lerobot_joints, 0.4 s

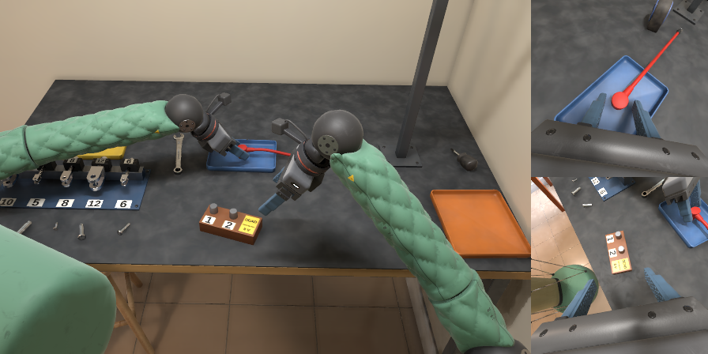R joints 50 44 -30 127 -88 98 -14, 621 -155 942, 6 54 -84, 99 -12 0, 84. L joints 78 34 -79 99 -110 55 16, 881 -18 832, 42 -51 -75, -77 -64 0, 46. Torso joints 493. Camera -53 -269 1601, 73 14 -67, 20 -98 1
{"right_j1.pos": 50.2, "right_j2.pos": 43.7, "right_j3.pos": -29.6, "right_j4.pos": 126.8, "right_j5.pos": -88.3, "right_j6.pos": 97.7, "right_j7.pos": -13.8, "right_grip.pos": 76, "left_j1.pos": 78.4, "left_j2.pos": 34.4, "left_j3.pos": -79.4, "left_j4.pos": 99.2, "left_j5.pos": -109.9, "left_j6.pos": 55.2, "left_j7.pos": 16.1, "left_grip.pos": 42, "t1.pos": 492.7}

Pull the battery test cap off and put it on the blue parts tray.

{"right_j1.pos": 50.2, "right_j2.pos": 43.7, "right_j3.pos": -29.6, "right_j4.pos": 126.9, "right_j5.pos": -88.3, "right_j6.pos": 97.6, "right_j7.pos": -13.8, "right_grip.pos": 76, "left_j1.pos": 82.5, "left_j2.pos": 38.5, "left_j3.pos": -77.6, "left_j4.pos": 104.3, "left_j5.pos": -105.3, "left_j6.pos": 58.9, "left_j7.pos": 16.7, "left_grip.pos": 42, "t1.pos": 493.1}
